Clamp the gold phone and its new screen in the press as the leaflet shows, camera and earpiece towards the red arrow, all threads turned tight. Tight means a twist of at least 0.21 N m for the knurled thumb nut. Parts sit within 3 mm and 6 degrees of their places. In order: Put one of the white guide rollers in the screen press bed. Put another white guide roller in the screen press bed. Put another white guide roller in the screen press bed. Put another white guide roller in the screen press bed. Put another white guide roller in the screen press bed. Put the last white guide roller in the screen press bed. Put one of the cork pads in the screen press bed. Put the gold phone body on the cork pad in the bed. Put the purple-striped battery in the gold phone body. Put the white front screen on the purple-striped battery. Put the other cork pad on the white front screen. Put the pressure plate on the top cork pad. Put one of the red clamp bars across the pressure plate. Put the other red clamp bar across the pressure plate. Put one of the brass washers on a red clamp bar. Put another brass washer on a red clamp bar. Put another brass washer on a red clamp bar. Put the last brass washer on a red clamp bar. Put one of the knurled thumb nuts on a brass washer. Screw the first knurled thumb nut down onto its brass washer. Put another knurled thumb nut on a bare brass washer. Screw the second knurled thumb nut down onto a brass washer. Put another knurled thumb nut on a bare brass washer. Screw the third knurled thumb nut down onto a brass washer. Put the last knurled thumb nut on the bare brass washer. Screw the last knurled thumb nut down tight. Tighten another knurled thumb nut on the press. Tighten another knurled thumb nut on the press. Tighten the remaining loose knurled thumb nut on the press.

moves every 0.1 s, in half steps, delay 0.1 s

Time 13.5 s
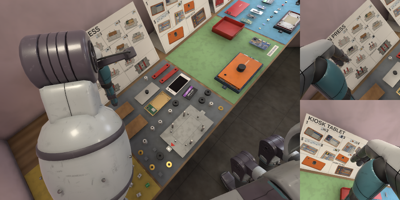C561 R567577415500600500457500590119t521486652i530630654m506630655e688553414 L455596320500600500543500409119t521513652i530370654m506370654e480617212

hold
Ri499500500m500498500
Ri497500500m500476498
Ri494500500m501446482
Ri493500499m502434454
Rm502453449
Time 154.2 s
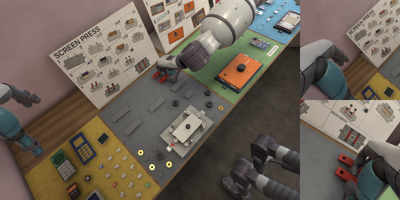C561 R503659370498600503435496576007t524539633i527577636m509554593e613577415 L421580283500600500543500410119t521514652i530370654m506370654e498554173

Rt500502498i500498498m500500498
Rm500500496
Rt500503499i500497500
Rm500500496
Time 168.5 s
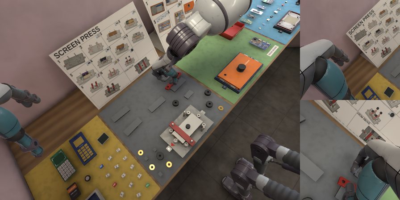C561 R504651357523596483424529558015t524534633i526583635m509554593e609565410 L421580283500600500543500410119t521514652i530370654m506370654e498554172

R504518500
R508536497
R510544495500502498500
R509538493
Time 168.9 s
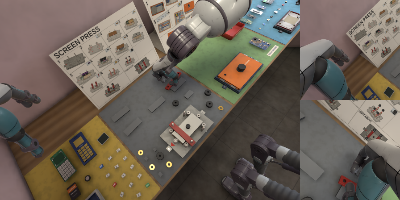C561 R505655357523596483424529558015t524534633i526583635m509554593e608567410 L421580283500600500543500410119t521514652i530370654m506370654e498554172

R506522496500500500500
hold
hold
Rt500501500i500499500
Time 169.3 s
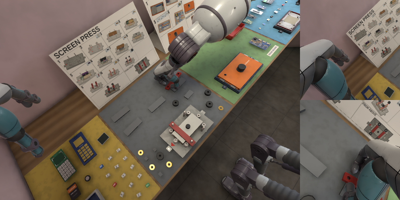C561 R506659356523596483424529559015t524534633i526583635m509554593e608569411 L421580283500600500543500410119t521514652i530370654m506370654e498554172

Rt500505500i500496500
hold
Ri500496500
Ri501496500
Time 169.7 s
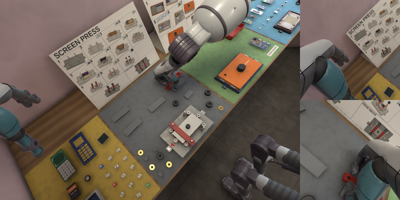C561 R506659356523596483424529559010t524537633i526580635m509554593e608569411 L421580283500600500543500410119t521514652i530370654m506370654e498554172

Ri501496500
Rt500501500i501496500
Rt500503500i500496500
Rt500500499i500499500
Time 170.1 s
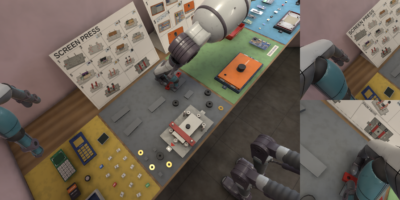C561 R506660356523596483424529559006t524539633i527576635m509554593e608569411 L421580283500600500543500410119t521514652i530370654m506370654e498554172

Rt500503498i500497498m500500497
Rt501506497i501494497m500499496
Rt501507497i501493497m500499496
Rt501509497i501492497m500500496
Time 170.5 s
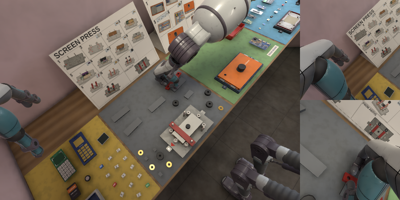C561 R506660356524596483424529559006t524538633i527575635m509554590e608569411 L421580283500600500543500410119t521514652i530370654m506370654e498554172

Rm500500496
Rm500500496
Rm500500496
hold
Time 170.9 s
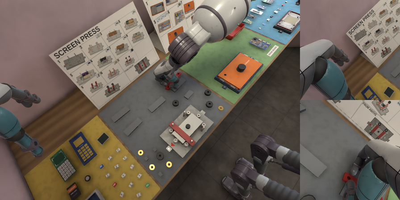C561 R506660356524596483424529559006t524539633i526576635m509554586e608569411 L421580283500600500543500410119t521514652i530370654m506370654e498554172

R498502500m500500496
R490502497500506500500
R479500494500512500500e479494486
R473500488504514504500m500501498
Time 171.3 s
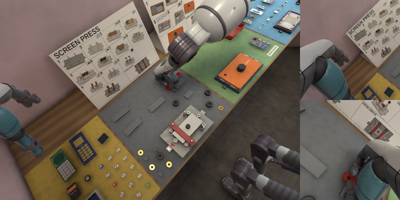C561 R505660356523596483425529560006t524539633i526575635m509554581e607570410 L421580283500600500543500410119t521514652i530370654m506370654e498554173

R473500486509512509500
R474500480515510517500
R478500476522508522500
R478502472524506524500e463482469
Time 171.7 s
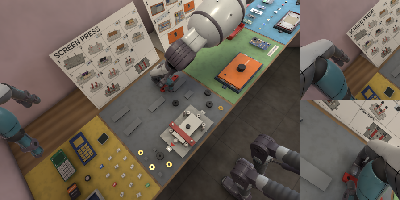C561 R499660353516598486430521568006t524539633i526575635m509555579e602568406 L421580283500600500543500410119t521514652i530370654m506370654e498554173

R478502474522504524500e463484469 Le498500500
R482502479518504519500
R489500485513504513500
hold
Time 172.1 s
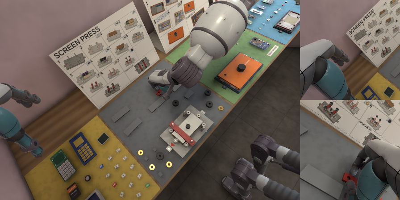C561 R494660348498600502431498572006t524539633i526575635m509555579e594565400 L421580283500600500543500410119t521514652i530370654m506370654e497554172

hold
hold
hold
Rt501506498i501494497m500501500
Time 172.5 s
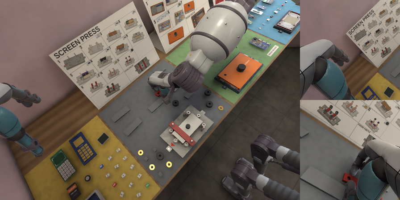C561 R494660348497600504431495573006t523539633i526575636m509555579e594565399 L421580283500600500543500410119t521514652i530370654m506370654e497554172

Rt501502499i501498499
Rt500499500i500501500m500499500
Rm500499500
Rt500498500i499501500
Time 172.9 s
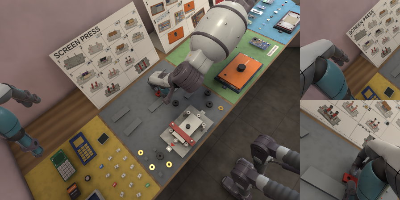C561 R494660348497600504431495573006t523539633i527576636m509555579e593565399 L421580283500600500543500410119t521514652i530370654m506370654e497554172

Ri500502500
Rt501496500i500504500
Rt501492502i499506500m500500504
Rt502492501m500500507
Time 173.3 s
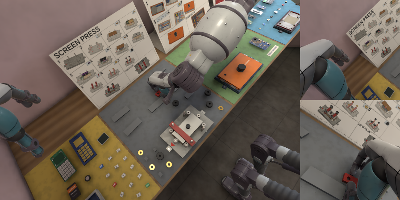C561 R494660348497600504431495573012t522535633i526580636m509554580e593565399 L421580283500600500543500410119t521514652i530370654m506370654e497554172

Rt503494500m500500507
R498496498m500500508
R498478498500498500500t503499500m500500507
R500460502498496498500t504500500
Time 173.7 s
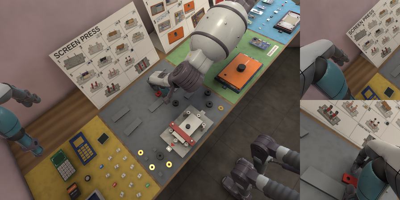C561 R494660348497600504431495572019t523530633i526583636m509554589e594565399 L421580283500600500543500410119t521514652i530370654m506370654e497554172

R515462515494496496500t501503500e534474519
R526478528492494495500t499504500
R522494524
hold
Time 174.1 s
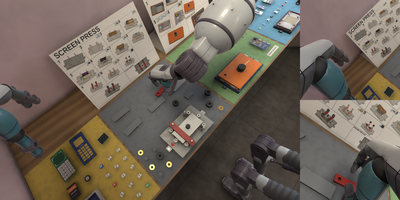C561 R497653351499600500428500570016t525532633i526583636m509554592e599561403 L421580283500600500543500410119t521514652i530370654m506370654e497554172

hold
R498500498
hold
hold
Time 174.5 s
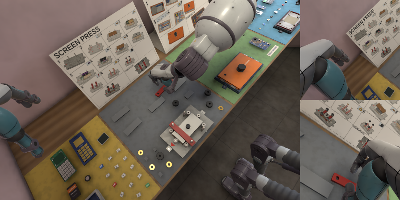C561 R497653352500600500428500570015t524533633i526583636m509554592e601561404 L421580283500600500543500410119t521514652i530370654m506370654e497554172

hold
R500500502
R500500502
hold
hold
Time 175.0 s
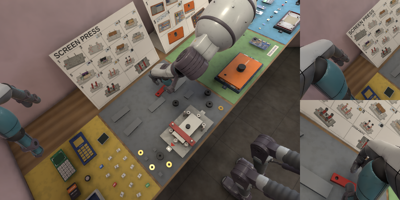C561 R497653352500600500428500570015t524533633i526583636m509554592e601561404 L421580283500600500543500410119t521514652i530370654m506370654e497554172

R502514500500494500500
R502528500498492500500
R502536500498494500500
R500534500e494518500
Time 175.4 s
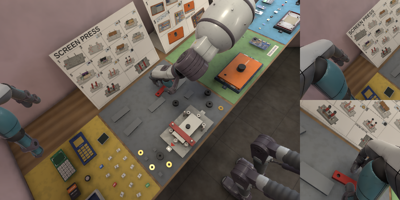C561 R498658352500600499426501567015t524533633i526583636m509554592e601564405 L421580283500600500543500410119t521514652i530370654m506370654e497554172

R500522500
hold
R500502500
Ri501497500
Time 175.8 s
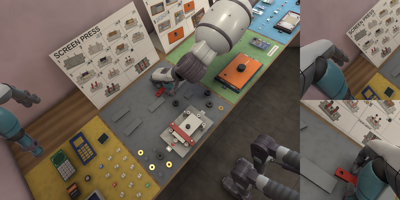C561 R498661352500600499425500567015t524533633i526583636m509554592e601566405 L421580283500600500543500410119t521514652i530370654m506370654e497554172

Rt500503500i501494500
Rt500504500
Ri501494500
Rt500503500i501494500
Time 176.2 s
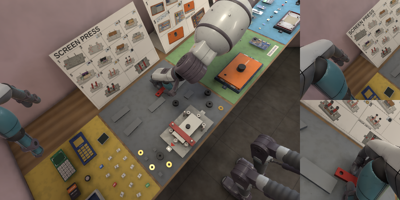C561 R498661352500600499425500567009t524537634i527577636m509554592e601566405 L421580283500600500543500410119t521514652i530370654m506370654e497554172

Ri501494500
Rt500500499i500498498
Rt500502498i500498497m500500498
Rm500500496
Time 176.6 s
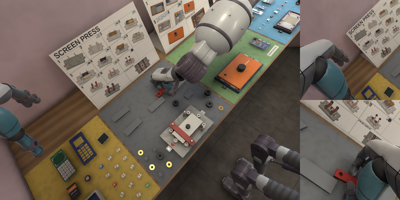C561 R498661352500600499425500567007t524537634i527574636m509554592e601566405 L421580283500600500543500410119t521514652i530370654m506370654e497554172

Rt500505499i500495499
Rm500500497
R500500500i501495499m500500497
Rt501506498i501495498m500500497
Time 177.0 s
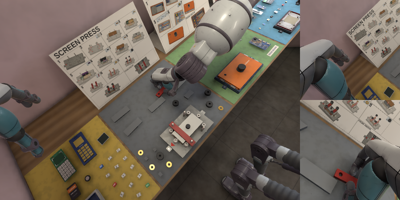C561 R498661352500600499425500567007t524537634i527574636m509554588e601566405 L421580283500600500543500410119t521514652i530370654m506370654e497554172

hold
R500500500t501507497i501493497m500500497
hold
Rt501508497m500501497
Ri502492496m500501497
